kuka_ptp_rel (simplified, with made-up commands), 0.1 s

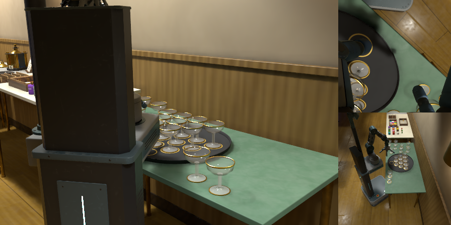R joints -78 89 13 134 0 33 -61, 370 112 861, 0 0 -100, 64 77 0, 104, tips 0 -61 157, 124 0 138, 0 61 157, -124 0 138. Torso joints 584. Base. Camera -918 -350 1227, 95 19 -26, 19 -98 -2

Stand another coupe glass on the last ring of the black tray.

PTP_REL {A1 3.01, A2 1.67, A3 0.06, A4 -0.53, A5 -0.11, A6 0.53, A7 -2.73}
GRIP(104.3)
